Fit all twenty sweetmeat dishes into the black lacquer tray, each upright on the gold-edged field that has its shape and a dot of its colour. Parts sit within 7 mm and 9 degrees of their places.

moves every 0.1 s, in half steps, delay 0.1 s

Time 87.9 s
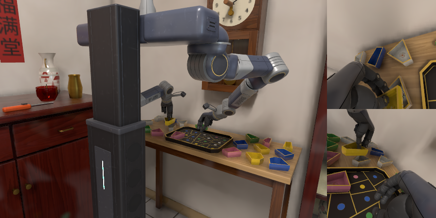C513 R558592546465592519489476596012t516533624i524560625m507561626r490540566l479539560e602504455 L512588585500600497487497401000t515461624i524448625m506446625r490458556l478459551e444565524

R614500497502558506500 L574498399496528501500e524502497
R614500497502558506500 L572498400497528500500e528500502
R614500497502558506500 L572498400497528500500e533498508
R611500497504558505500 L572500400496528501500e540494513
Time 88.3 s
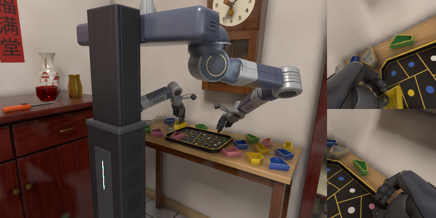C513 R584592546473590534533475591012t516533624i524560625m507561626r490540566l479539560e606516437 L529588563498600496466495406000t515461624i524448625m506446625r490458556l478458551e449566523

R611500497505558503500 L571500404496528501500e544490514
R612500498507560505500 L563500414497526500500e543490513
R611500499507560505500 L554504424497524500500e540490510
R598502500507556502500 L538508446497518500500
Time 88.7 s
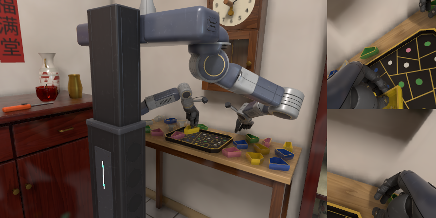C513 R610592545487588547570475567012t516533624i524560625m507561626r490540566l479539560e601533428 L544589542496600494447493415000t515461624i524448625m506446625r490458556l478458551e459564526

R579506500506550500500 L522512468497512500500
R555514500504540499500 L508508485
R534518502504526499500 L500502494
R513512502502512499500
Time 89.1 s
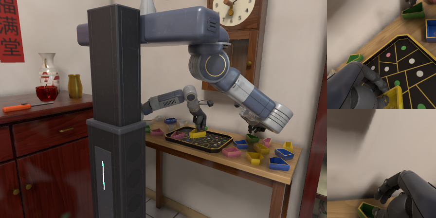C513 R630594545504586552590475535012t516533624i524560625m507561626r490540566l479539560e594544432 L551591533495600493439491421000t515461624i524448625m506446625r490458556l478458551e463564526

hold
R496498501
hold
hold
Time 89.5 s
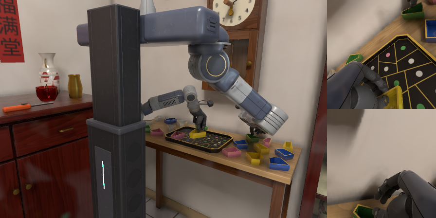C513 R632596545507585552592474529012t516533624i524560625m507561626r490540566l479539560e592546434 L551591533495600493440491421000t515461624i524448625m506446625r490458556l478458551e463564526

hold
R496498501 L497498503
R494498502
hold
L497500500
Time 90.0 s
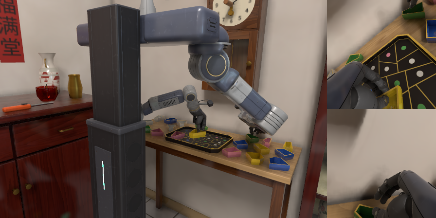C513 R631596546507585552592474530012t516533624i524560625m507561626r490540566l479539560e592546434 L550591534495600493440491421000t515461624i524448625m506446625r490458556l478458551e463564526

R499498498
hold
R500500500 L499502498503498500500
R502502499 L499508496504494499500
R502508499 L499514496503492497500
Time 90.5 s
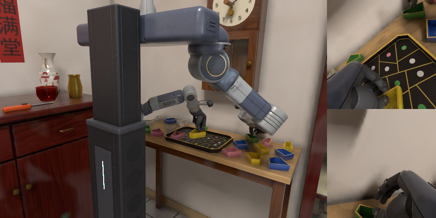C513 R631596546507585552592474530012t516533624i524560625m507561626r490540566l479539560e592546434 L550591534495600494440492420000t515461624i524448625m506446625r490458556l478458551e463564525

R500516497 L497518497502494499500
R497520500e494504508 L499522498
R497522500e495504510 L499526498
R497518500e494506508 L496528498
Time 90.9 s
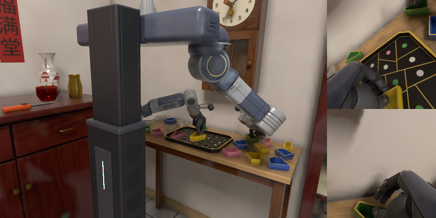C513 R632600546507585552592474530012t516533624i524560625m507561626r490540566l479539560e591547435 L551596533496600495443494418000t515461624i524448625m506446625r490458556l478458551e462565523

R499514498500502500500e494504508 L496524498
R499506498t499505500i499496500m500494500 L497516497t501492498i499504499m500503499
L497508497t500499500i500501500m500501500
Rt499505500i500495500m500494499 Lt500501500i500499500m500499500
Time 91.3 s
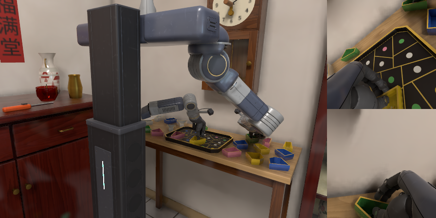C513 R632603546508585552592474529011t516534624i524560625m507560626r490540566l479539560e590547436 L550601533496600495443494418000t515461624i524447625m506446625r490458556l478458551e460566521

R499500498t500505500i500495500m500494499 Lt500503500i500497500m500497500
Rt500500499m500499500 Lt500504500i500495500m500496500
Ri500495500 Lt500504500i500496500m500496500
Rt500506498i499498499m499497498 Lt500502500i500495500m500497500r500501502l500501501
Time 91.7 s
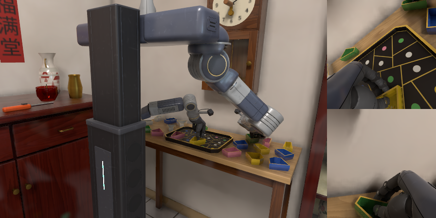C513 R632603546508585552592474529002t515538625i524555626m507554626r490540566l479539560e590548436 L550601533496600495443494418005t515464624i524444626m506443625r490458556l478458551e460566521

Rt500512497i499496498m499494497r500500497l501501498 Lt500501500m500498500r501503503l500500503
Rt501517495i498495497m499492496 Lr500501506l500501503
Rr500500497l501500497 Lm500499500r500501504l501502506
R499492498t501509497i499495498m500494497r500500497l501500497 L497494500r500500503
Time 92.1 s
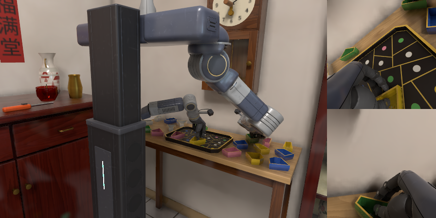C513 R632603546507585552592474529000t515539624i524554625m506554625r490540564l479539558e590548436 L550601533496600495443494418011t515466624i524440626m506440625r490460559l478459554e460566521

R499480498r500500497 L497486500r500500502l500500503
R497466500t500509497r500500497l500500498 L499476498r500500502l500500502
R497454500r500500497l500500498 L499468498r500500502
R492452497500502500500e515484493 L495468507502502499500r500500502
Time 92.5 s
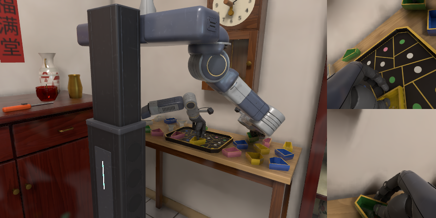C513 R632600546508585552592474529000t515539624i524554625m507554625r490540561l479539555e591547435 L550599533496600495443494418012t515467625i524440626m506440625r490460563l478460558e461566522

R477458488500508503500m499496498r500501497l500501498e509492492 L491474523503508497500r500500502l501500501
R456468483498516504500t501512496m499495498l500501498e495506494 L486480544505514496500
R432478474498524507500t501513495i499495498e483520499 L477486568506520495500e458496513
R413486467498530510500t501515495m499494497r499501499l500501499e474530504 L470492587508526493500e447496512
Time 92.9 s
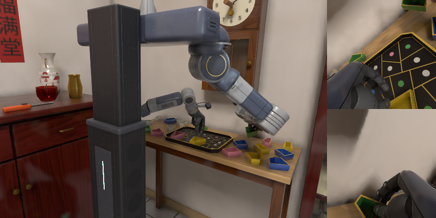C513 R627591543509586551594476523000t515539624i524554625m506553625r491540558l479540553e592546433 L549593538497600497439496421012t515467625i524440626m506440625r490460565l479461560e458565524

R397494460496532511500l500501499e467536508 L464496605508528493500e444494512
R388498457498534513500r499501499e462538514 L461498613508528491500e447490515
R384500455499534511500i498494498r500502499l500501499e457536521 L462498615508528491500e452482523
R386500454499534511500e454534527 L462498615508530491500e458474534
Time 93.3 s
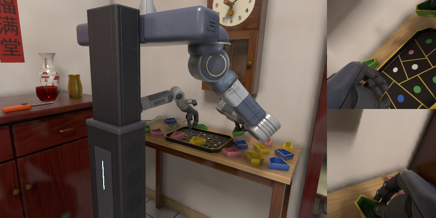C513 R606589535514587547599484500000t515539624i524554625m506553625r490541557l478541551e586553434 L542592561503600503424504435012t515467625i524440626m506440625r490460566l479461560e446564526

R386500454501534513500e452530531 L463500616506530489500e464466541
R386500454502534511500e449528533 L463500616506530489500
R387500455502534511500e446526536 L462498615506530489500
R401502459501530510500e451520532 L466498601505526490500
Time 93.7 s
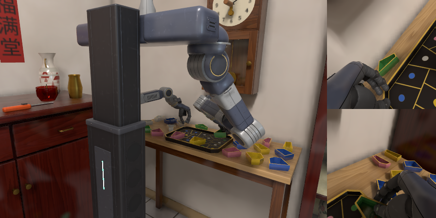C513 R581589525518588544597493475000t515539624i523554625m506553625r490543556l478542551e575560439 L535592587511599506412512455012t515467625i524440626m506440625r490460566l479461560e438556535

R428502469501522507500e463514524 L477500571503518492500
R449500481502516506500e451522511 L487500546502514493500
R457500484504514507500e414540492 L489502536503514495500
R462506480502514506500e401542480 L489504536503514495500
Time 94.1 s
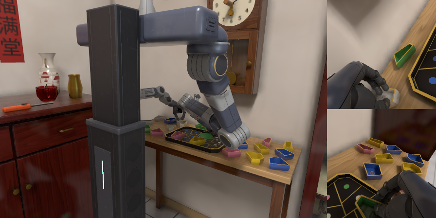C513 R564589519520589542591499458000t515539625i523554625m506553625r490543556l478542551e565565444 L529593605518598505407519469012t515467625i524440626m506440625r490460566l479461560e439549543

R466514479500514503500e420528482 L488516532502512496500
R477516486501512502500e450514491 L491518523502508496500
R491508492e478504496 L498512510502504499500
R499502496
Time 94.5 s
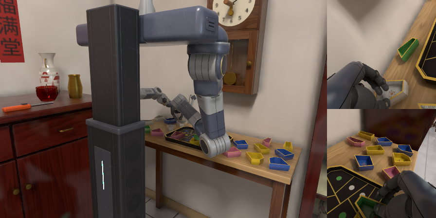C513 R557592515521589540586502449000t515539625i523554625m506553625r490543556l478542551e547571440 L527596613522597505405523477012t515467625i524440626m506440625r490460566l479461560e443547546

hold
hold
hold
hold
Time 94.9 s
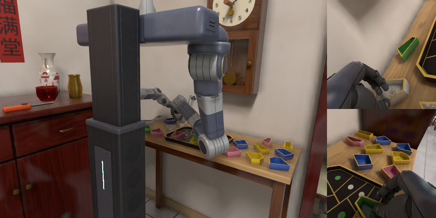C513 R556592515522589540586503448000t515539625i523554625m506553625r490543556l478542551e547572440 L527596613522597505405523478012t515467625i524440626m506440625r490460566l479461560e444547546

R503498497 L502498496
hold
R502500496
hold
hold
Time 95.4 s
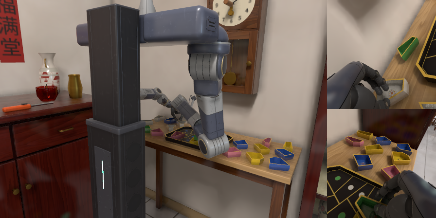C513 R557592515522589540586503448000t515539624i523554625m506553625r490543556l478542551e547572440 L527596613522597505405523478012t515467625i524440626m506440625r490460566l479461560e444547546

R505504496504498505500 L500502494
R508510493507498508500 L502508496
R505514493 L500512497
R502518496 L500514497
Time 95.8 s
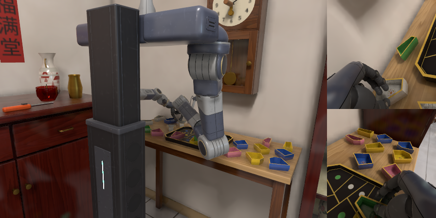C513 R558594515519589543586506449000t515539624i523554625m506553625r490543556l478542551e546572437 L527597613522597505405523478012t515467625i524440626m506440625r490460566l479461560e444547546

R499524498 L500518497
R497528500 L500520497
R496526498 L500514497
R496522495t500511496i499495498m500496498 L500506497t500495500i500505500m500504500
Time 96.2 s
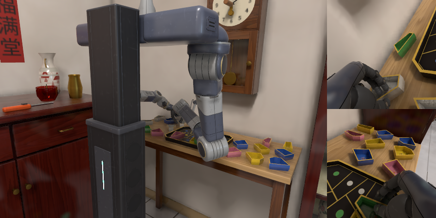C513 R558599515518588543586507449000t515539624i523554625m506553625r490543556l478542551e545573435 L527601613522597505405523478012t515467625i524440626m506440625r490460566l479461560e446548545

R496512495t500504499i500498500m500499500 L500502497i500506500m500505500
Rt500499500i500501500m500501500 Lt500494500i500506500
Rt500498500i500502500m500502500 Lt500495500i499506500m500505500
R500500497t500497500i500503500m500503500 Lt500498500i499505500m500505500
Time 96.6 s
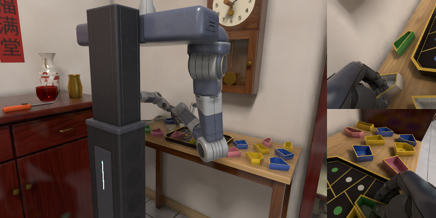C513 R557602515519588543586507449001t515539625i524555626m506554625r490543556l478542551e544573434 L527603613522597505405523478003t515462625i524445626m506444625r490460566l479461560e446548545

Rt500496500i500504500m500504500 Lt500498499i499503499m500500499
Rt500495500i500504500m500504500r500498504l500498504 Lt501492497i499504498m500502498l500500499
Rt500497500m500503500r500499504l500499503 Lt501485495i499506497m500504497r500500497l500500497
Rr500498507l501498506 Lt502482494i498507497m500506497
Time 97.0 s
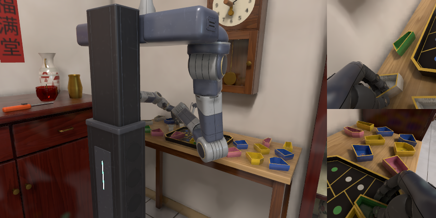C513 R557602514518588543586507449009t515535625i524559625m506559625r490542556l478542551e544573434 L527603613522597505405523478001t515462625i524447626m506445625r490460566l479461560e446548545

Ri500501500 Lt502484494i498508497r500500497l501500497
Rr500500504l500500503 L500494497m499507497r500500497l501499498
R500488497r500500502l500500502 L500484497l501499498
R500474497r500500502l500500502 L500472497t502486495r500500497l500500498
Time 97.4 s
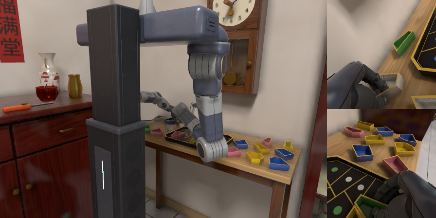C513 R557602515518588543586507449012t515533625i524560625m506560625r490541563l479540557e544573434 L527603613522597505405523478000t515460624i524446626m506445625r490460562l479460556e446548545

R500464497 L500458497r500500497l500500498
R503462497r500500502 L500450494500502500500
R517470501493492501500 L508454482500508500500r500499498l500499498
R534480505484484500500 L519464467500516500500
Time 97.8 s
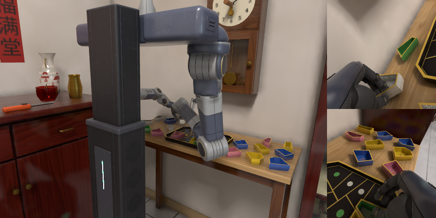C513 R557595514518588543586507449012t515533625i524560625m506560625r490541565l478540559e545573436 L527595613522597505405523478000t515460624i524446626m506445625r490460559l479460554e444547546

R558488508475474495500 L535474449500524497500
R580492513468466493500 L548482430500532497500r500499499l500499498e513498502
R595496515464462492500 L559490412500536497500e517502501
R604498516463460487500 L564494402500536497500e526506499
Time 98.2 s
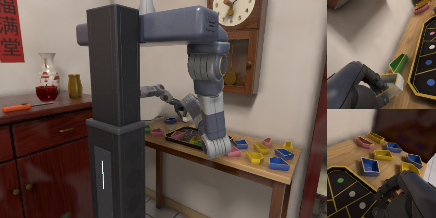C513 R569592516513595529594497466012t515533625i524560625m506560625r490541566l478540559e549571438 L534589602524597501403524495000t515460624i524446626m506445625r490459558l478459552e445546546

R598500515464460483500 L567498397499538498500r499499499e534506497
R583504513469464482500e539486506 L567498400500538497500e540502500
R558516508477472486500 L559500409499536496500e543500500
R534522505485482489500 L549502423497534497500e544494502
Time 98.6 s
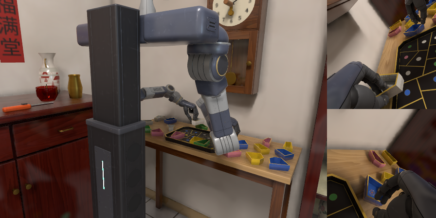C513 R590593519518598507598482497012t515533625i524561625m506560625r490541566l478540559e558569440 L549589580524597495406525523000t515460624i524446626m506445625r490458556l478458551e451548546

R514514501493490495500 L534508444499526498500
R503504500499496498500 L521512466499516498500
L510508484
hold
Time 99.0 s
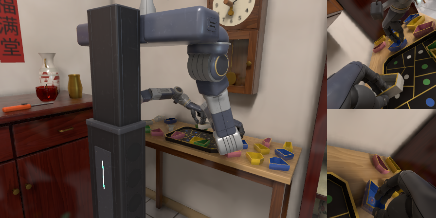C513 R595596520522598502597478508012t515533625i524561625m506560625r490541566l478540559e559568439 L557591567524596488413527541000t515460624i524446626m506445625r490458556l478458551e459547546

L499498498502500499500
hold
L499500498
R500504497500502500500 L497506497500496500500
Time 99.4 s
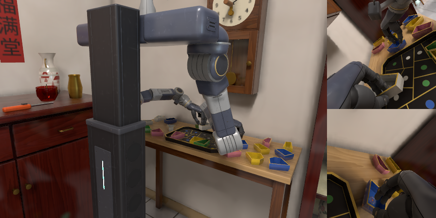C513 R595596520522598502597478508012t515533625i524561625m506560625r490541566l478540559e559568439 L558591567525596489413527542000t515460624i524446626m506445625r490458556l478458551e459547545

R499508496 L496512495501494502500
R499512496 L497516497
R500516497502500499500 L499518498
R499520498 L499524498500498500500
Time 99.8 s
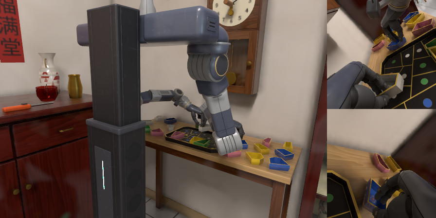C513 R595598520522598501597478507012t515533625i524561625m506560625r490541566l478540559e559569439 L557594567524596490412526539000t515460624i524446626m506445625r490458556l478458551e458549544

R499520498 L500526500
R499514498 L500524500
R499508498t500505500i500496500m500496500 L500520500t501489496i499506497m500505497r500499500
Rt500506500i500495500m500495500 L500512497t500496499i500502499m500502499
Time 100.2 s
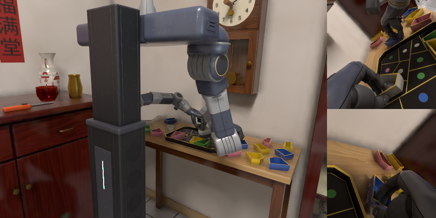C513 R595602520523597502597477507012t515533625i524561625m506560625r490541566l478540559e558569438 L557600567524597490412526539000t515460624i524446626m506445625r490458556l478458551e460550543

Rt500506500i500495500m500495500 L500502497t500501500i500499500m500499500r500501500
Rt500506500i500494500m500495500 Lt500502500i500498500m500498500r500501500
Rt500505500i500494500m500495500 Lt500503500i500497500m500497500
Rt500505498i500498499m500498499 Lt500504500i500496500m500496500
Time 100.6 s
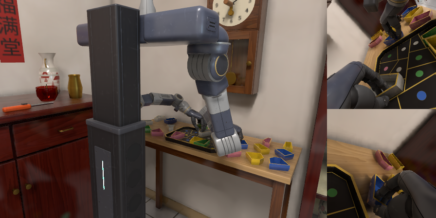C513 R595603520523597502597477507002t515538625i524556626m506555626r490541566l478540559e558569438 L558601567524596490412526539002t515462625i524445626m506444625r490458556l478458551e460551542

Rt501511496i499497498m500497497r500500498l501500499 Lt500505500i499494500m500496500r500500503l500501503
Rt502516494i498495497m500494496r500500497l501500497 Li499496500m500498500r500501504
Rt502516494i498493497 Lr500501508l501502506
Ri498492497m499492497r500500497 Ll500501503
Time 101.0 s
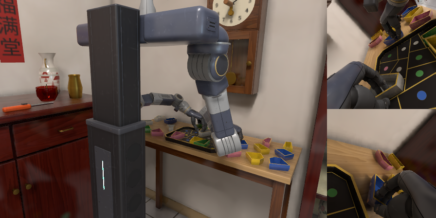C513 R595603520523597502597477507000t515540625i524555626m506555625r490541565l479540558e558569438 L558601567524596490412526539012t514466625i524439626m506440625r490459559l478459553e460551542

Rr500500497l500500498
R500486497m499492496l500500498 L499488498r500500502l500500502
R500472497r500500497l500501498 L499478498
R500458500 L499468498r500500501
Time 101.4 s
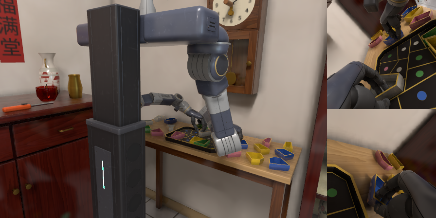C513 R595602520523597502597477507000t515541624i524555626m506555626r490541561l479540555e558569438 L558601567524596490412526539013t515467624i523439626m506440625r490460565l478460556e460550543

R497452500r500501497l500501498 L497464497l501500502
R487456509500492500500 L487470503503500503500e488486513
R474466522499480498500 L474480512502498506500
R457474540500470497500r499501498l500501498 L457486521502494509500
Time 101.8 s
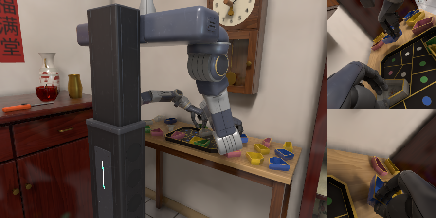C513 R594593521522597503597477509000t515541624i524555626m506554625r490541558l479541553e559568440 L556594568523597491411525539013t515467624i523439626m506440625r490460566l479460559e458549544

R441482554502462496500 L443490529505492512500
R427492566502456496500e508492522 L429494538506492513500
R420496575502454496500e511488528 L419496541505494515500
R418498579502452496500e508486533 L416498544503492513500
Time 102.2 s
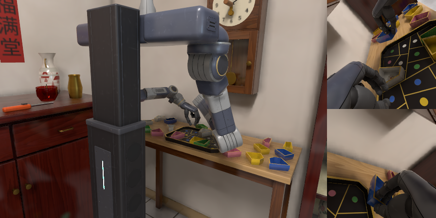C513 R582589533523597509590475535000t515541624i524555626m506554625r490542556l478542551e560567444 L544592574516599495408516535013t515467624i523439626m506440625r490460566l479460559e450548546

R416500578503452497500e505484536 L419500544505492515500
R418500576503452497500e504482539 L426502537505492515500
R420498575503454497500e506480540 L437506531503494513500
R427500569504454499500e505480536 L456516522502496509500
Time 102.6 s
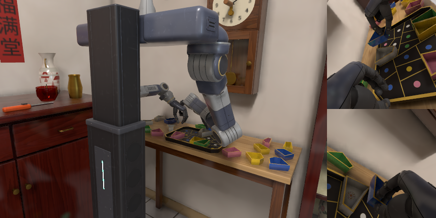C513 R564589551521596518571472565000t515541624i524555626m506554625r490542556l478542551e562563452 L526592584505600499405506529013t515467624i523439626m506440625r490460566l479460559e441546546

R438502559504458499500 L474524512501496507500
R459508541503468500500 L487516503501498504500
R476512524503480500500
R489508509503490500500 L502498496
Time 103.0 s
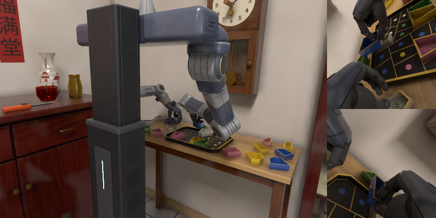C513 R550590565516596525548470583000t515541624i524555626m506554625r490542556l478542551e562560458 L519597588500600500404500527013t515467624i523439626m506440625r490460566l479460559e439546546

L502498496
hold
R500498497501500502500
hold
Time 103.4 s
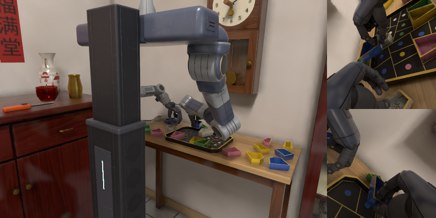C513 R548591566515595527544470584000t515541624i524555626m506554625r490542556l478542551e562559458 L519597588500600500404500527013t515467624i523439626m506440625r490460566l479460559e439546546

hold
R500502497496498501500 L500502497
R497510497493496504500 L500508497501498502500
R497514497 L500512497
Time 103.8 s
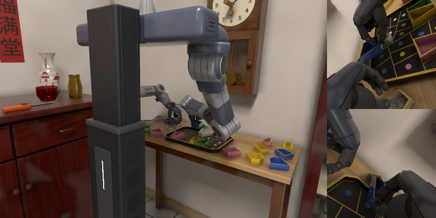C513 R548592566513596526544471585000t515541624i524555626m506554625r490542556l478542551e562559459 L519597588500600500404500527013t515467624i523439626m506440625r490460566l479460559e439546546

R499520498498498501500 L500514497
R502524499 L500516497
R503526497 L500516497
R503526497 L500514497
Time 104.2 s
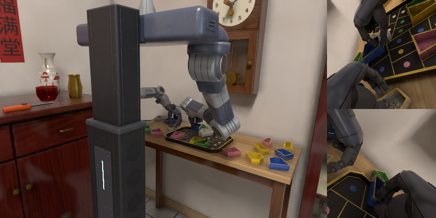C513 R548596567512596524543474587000t515541624i524555626m506554625r490542556l478542551e562560458 L519600588500600500403500526013t515467624i523439626m506440625r490460566l479460559e439547545

R503522497t501511496i499494497m500495497r500501499 L500508497t500495500i500505500m501504500
R503512497t500504499i500498499m500498499r500501500 L500502497i500506500m501505500
Rt500499500i500501500m500501500r500499500 Lt500494500i500506500m500505500
R500498497t500498500i500502500m500502500r500499500 Lt500495500i500507500m500505500
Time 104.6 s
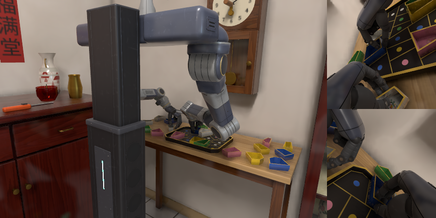C513 R548601567512596524543474587000t515540625i524555625m507555625r490543556l478542551e561560458 L519603588500600500403500526006t515464625i524442626m507443625r490460566l479460559e440548544

Rt500497500i500503500m500503500 Lt500495500m500505500
Rt500496500i500504500m500504500 Lt501497499i500503499m500501499
Rt500494500i500504500m500504500r500499502l500498504 Lt501491496i499504497m499503497r500500498l500500499
Rt500496500r500499506l500499503 Lt502485494i498506496m499505496r500500497l500500497
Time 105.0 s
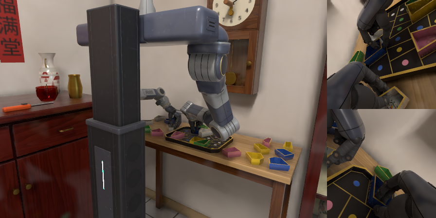C513 R548601567512596524543474586006t515537625i524558625m507558625r490541556l478542551e561560458 L519602588500600500403500526001t515462625i524447627m507446626r490460566l479460559e440548544

Rr500499505l501498506 Lt502484494
Rl501500503 Li498507497m500506498r500500497
R500496497r500500502l500500503 L500496497r500500497l501499498
R500488497r500500502l500500502 L500486497l501499498
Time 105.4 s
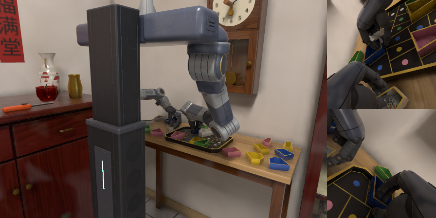C513 R548601567512596524543474586013t515533625i524561625m507561625r490540562l479540556e561560458 L519603588500600500403500526000t515460624i524446625m506446625r490460563l479460556e440548544

R500478497r500500502 L500472497m499507497r500500497l501499498e496486511
R500470497r500500502 L500458497l500500498
R503466497r500500502l501500501 L502450496r500499497l500500498
R518470493497494497500r500500502e520492499 L514454488500496500500
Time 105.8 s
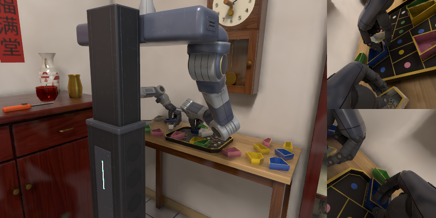C513 R548597567512596524543474586013t515533625i524561625m507561625r490540564l478540558e562560458 L519598588500600500403500526000t515460624i524447626m506446625r490460560l479459554e438546546

R535478485495486494500e532492488 L529464478500492500500r500499498l500499498
R558486476491476492500l500499501 L549474462498488501500
R580492467489470491500 L567482449500486503500
R599496462488466489500 L581492438501484502500r500499499e531504502
